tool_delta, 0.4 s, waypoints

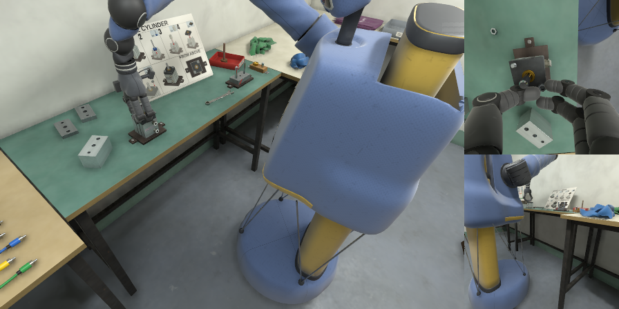R -301 527 718, 0 100 0, 67 0 -75, 0, tips 0 -14 159, 15 14 161, -15 2 155. Base. Camera 1420, 3 69 72, 100 -4 0

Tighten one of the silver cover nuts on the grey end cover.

R500501500500500511503t500497500i500502500m500502500 B500500500
